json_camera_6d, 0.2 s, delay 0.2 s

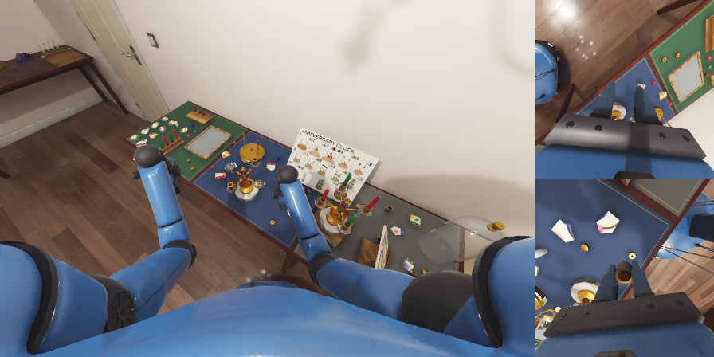R 65 118 810, -1 58 81, 6 81 -58, 26. L -390 6 762, -10 33 94, -15 -94 31, 35. Base. Head -1 54. Camera 1681, 0 -58 -81
{"right": {"position": [0.065, 0.118, 0.810], "rotation": [0.998, -0.041, 0.045, 0.060, 0.812, -0.581], "gripper": 0.026}, "left": {"position": [-0.390, 0.006, 0.762], "rotation": [-0.983, 0.111, -0.148, -0.152, -0.939, 0.310], "gripper": 0.035}, "base": [0.000, 0.000, 0.000], "head": [-0.010, 0.950]}

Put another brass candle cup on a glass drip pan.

{"right": {"position": [0.027, 0.073, 0.817], "rotation": [0.779, -0.504, 0.373, 0.627, 0.636, -0.449], "gripper": 0.022}, "left": {"position": [-0.390, 0.006, 0.762], "rotation": [-0.983, 0.111, -0.148, -0.152, -0.939, 0.310], "gripper": 0.035}, "base": [0.000, 0.000, 0.000], "head": [-0.009, 0.950]}
